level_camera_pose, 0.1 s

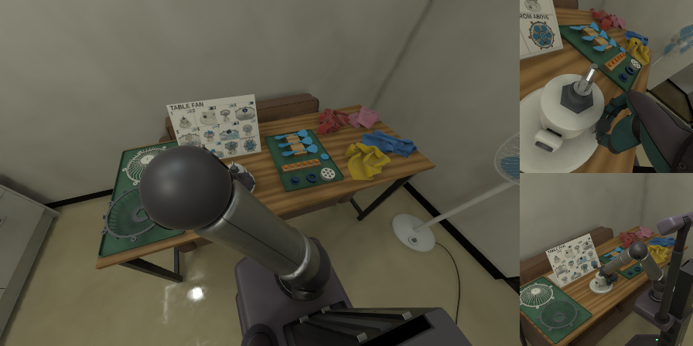R -73 641 416, -4 99 10, 90 -1 44, 21, tips 15 28 124, 23 64 126, 6 64 125, -10 43 56, -22 42 51. Base. Camera 706, 0 79 62, 100 0 0
R482660354496599510590499544021t500500500i500500500m500500500r500500500l500500500 B500500500

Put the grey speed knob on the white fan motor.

R479660354496599509590500544006t501511497i499494499m500495498
